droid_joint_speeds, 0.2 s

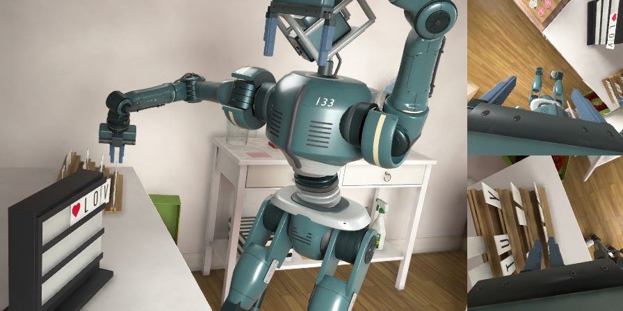R joints 105 114 -113 110 -114 97 -50, 198 -602 117, -23 -25 -94, -75 66 0, 15. L joints 160 13 -132 68 -25 106 -143, 399 121 556, 0 0 -100, 0 -100 0, 110. Torso joints 386. Base. Camera 1288 646 637, -78 -56 -28, -61 79 11

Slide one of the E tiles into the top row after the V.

[-0.04, -0.03, -0.11, -0.04, -0.02, -0.14, 0.04, 0.86, 0.00, 0.00, 0.00, 0.00, 0.00, 0.00, 0.00, 0.00, 0.000, 0.000, 0.000, 0.00]
